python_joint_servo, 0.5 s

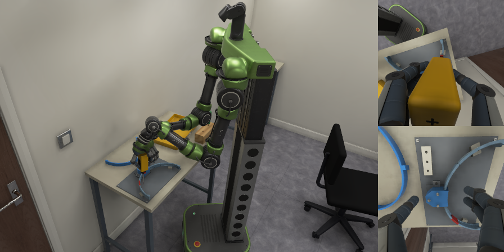R joints -38 8 97 -37 -89 -115, 478 5 967, -1 0 -100, -85 52 1, 87, tips 0 -53 146, 12 52 146, -12 52 146. L joints -7 3 125 -23 -94 -150, 490 214 1092, -1 -2 -100, 85 53 -1, 35, tips 0 24 143, 12 -28 146, -12 -28 147. Torso joints 769. Base. Camera 365 1376 2132, -8 -82 -57, -100 6 4
right.servo_j([-0.661, 0.133, 1.686, -0.644, -1.547, -2.007])
right.gripper.move(0.087)
right.move_thumb(0.000, -0.053, 0.146)
right.move_index(0.012, 0.052, 0.146)
right.move_middle(-0.012, 0.052, 0.146)
left.servo_j([-0.118, 0.052, 2.176, -0.401, -1.647, -2.613])
left.gripper.move(0.035)
left.move_thumb(0.000, 0.024, 0.143)
left.move_index(0.012, -0.028, 0.146)
left.move_middle(-0.012, -0.028, 0.147)
torso.move(0.769)
base.move(0.000, 0.000, 0.000)

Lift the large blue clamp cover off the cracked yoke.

right.servo_j([-0.661, 0.251, 1.446, -0.666, -1.482, -1.874])
left.servo_j([0.144, 0.050, 2.178, -0.330, -1.596, -2.729])
left.gripper.move(0.020)
left.move_thumb(0.000, -0.014, 0.123)
left.move_index(0.012, 0.006, 0.133)
left.move_middle(-0.012, 0.006, 0.133)
